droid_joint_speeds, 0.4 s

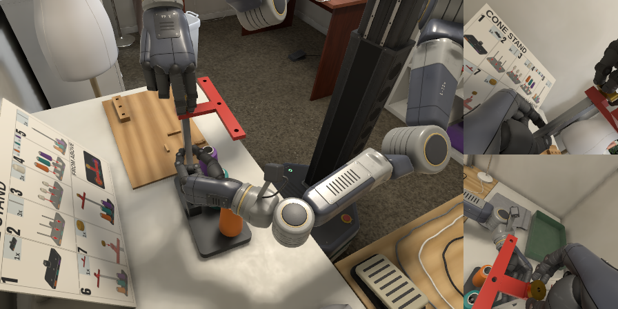R joints -25 89 26 33 0 -94 -46, 641 66 353, 0 0 -100, 44 90 0, 25, tips 16 23 125, 24 62 126, 7 65 126, -10 40 66, -22 39 60. L joints 27 55 -55 39 137 -63 -9, 643 68 231, -25 -97 0, -97 25 1, 1, tips 15 -36 124, 16 -59 125, 7 -45 63, -10 -43 56, -22 -42 51. Torso joints 608. Base. Camera 843 442 663, -44 -53 -72, -79 61 3

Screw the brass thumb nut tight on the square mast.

[-0.39, -0.33, -0.23, 0.72, -0.90, 0.13, 1.67, 0.92, 0.003, 0.027, -0.006, -0.001, -0.005, -0.004, -0.002, -0.015, -0.006, 0.000, 0.000, -0.007, 0.002, 0.000, -0.008, 0.00, 0.00, 0.00, -0.01, 0.00, 0.00, -0.01, 1.00, 0.000, 0.000, 0.000, 0.000, 0.000, 0.000, 0.000, 0.000, 0.000, 0.000, 0.000, 0.000, 0.000, 0.000, 0.000, 0.002, 0.000, 0.000, 0.000]
